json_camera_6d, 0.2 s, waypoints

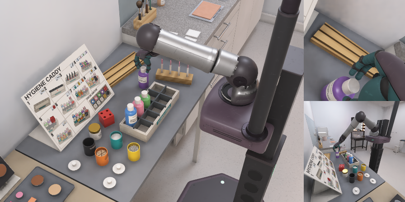R -43 -163 1908, 1 71 71, -72 -49 49, 40, tips 15 19 124, 24 74 125, 6 74 125, -10 40 66, -21 39 59. Base. Camera 1357, 0 -71 -71
{"arm": {"position": [-0.043, -0.163, 1.908], "rotation": [-0.694, 0.513, -0.505, -0.719, -0.490, 0.492], "gripper": 0.040, "thumb": [0.015, 0.019, 0.124], "index": [0.024, 0.074, 0.125], "middle": [0.006, 0.074, 0.125], "ring": [-0.010, 0.040, 0.066], "little": [-0.021, 0.039, 0.059]}, "base": [0.000, 0.000, 0.000]}

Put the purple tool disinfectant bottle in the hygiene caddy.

{"arm": {"position": [-0.043, -0.161, 1.910], "rotation": [-0.695, 0.512, -0.505, -0.719, -0.491, 0.492], "gripper": 0.040, "thumb": [0.015, 0.019, 0.124], "index": [0.024, 0.075, 0.125], "middle": [0.006, 0.074, 0.125], "ring": [-0.010, 0.040, 0.065], "little": [-0.021, 0.039, 0.059]}, "base": [0.000, 0.000, 0.000]}
